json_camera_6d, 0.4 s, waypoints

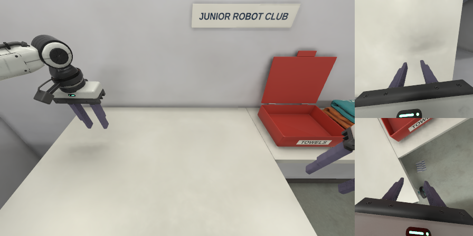R 395 159 406, -18 68 71, 80 52 -30, 70. L -283 22 543, 0 67 75, -100 -2 2, 46. Base. Head 0 40. Camera 1249, 0 -76 -64
{"right": {"position": [0.395, 0.159, 0.406], "rotation": [0.571, -0.521, 0.634, 0.802, 0.519, -0.295], "gripper": 0.070}, "left": {"position": [-0.283, 0.022, 0.543], "rotation": [-0.027, 0.745, -0.666, -1.000, -0.017, 0.021], "gripper": 0.046}, "base": [0.000, 0.000, 0.000], "head": [-0.001, 0.701]}

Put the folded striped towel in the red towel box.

{"right": {"position": [0.404, 0.154, 0.401], "rotation": [0.868, -0.179, 0.464, 0.437, 0.719, -0.541], "gripper": 0.070}, "left": {"position": [-0.283, 0.022, 0.543], "rotation": [-0.027, 0.745, -0.666, -1.000, -0.017, 0.021], "gripper": 0.046}, "base": [0.000, 0.000, 0.000], "head": [-0.002, 0.701]}
